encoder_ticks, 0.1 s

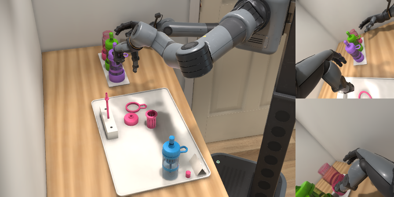R joints 8 7 -16 84 25 -12 65, 676 -99 100, 51 82 -25, 85 -52 0, 76, tips 17 1 124, 28 93 125, 6 93 125, -13 40 67. L joints 41 89 -64 132 43 -42 53, 514 220 181, 2 1 -100, -93 37 -1, 69, tips 17 -4 124, 27 -89 125, 6 -90 125, -13 -40 67. Torso joints 770. Camera -85 1511 1183, 28 -72 -64, -93 -37 0
2144,2125,1869,2999,2332,1915,2784,76,17,1,124,28,93,125,6,93,125,-13,40,67,2513,3057,1320,3550,2534,1568,2649,69,17,-4,124,27,-89,125,6,-90,125,-13,-40,67,770

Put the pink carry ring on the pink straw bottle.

2145,2124,1870,2998,2332,1915,2783,76,17,1,124,28,93,125,6,93,125,-13,40,67,2410,3085,1306,3531,2425,1660,2683,69,17,-4,124,28,-89,125,6,-89,125,-13,-40,67,770
